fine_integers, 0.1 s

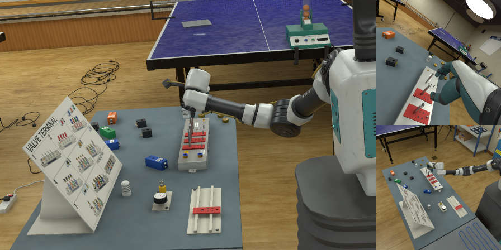R 469 -678 136, 12 -30 -95, 0 -95 30, 44, tips 15 18 124, 24 76 125, 6 76 126, -10 40 66, -21 39 60. Base. Camera 307 1159 795, 9 -93 -36, -99 -7 -9
46883,-67758,13589,28316,225,1669,4374,1478,1753,12431,2388,7625,12499,631,7629,12568,-954,3998,6596,-2099,3880,5977,0,0,0

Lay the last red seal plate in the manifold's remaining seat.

46719,-67315,14036,28253,222,1708,4427,1492,1827,12425,2391,7618,12502,627,7634,12564,-959,3990,6586,-2075,3876,5982,-1235,3512,17
